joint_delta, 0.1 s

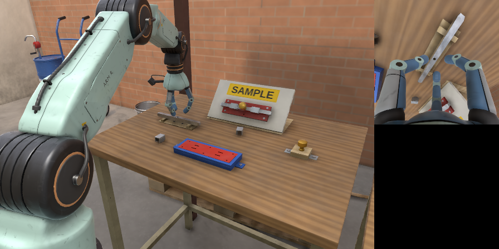R joints -13 45 59 -2 65 20, 620 143 57, 4 1 -100, 99 -11 3, 38, tips 0 -27 147, 23 14 147, -23 14 147. Torso joints 238. Base. Camera -238 -373 456, 79 44 -42, 47 -88 -5

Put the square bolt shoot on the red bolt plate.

R500534472495514498499t500500500i500500500m500500500 B500500500
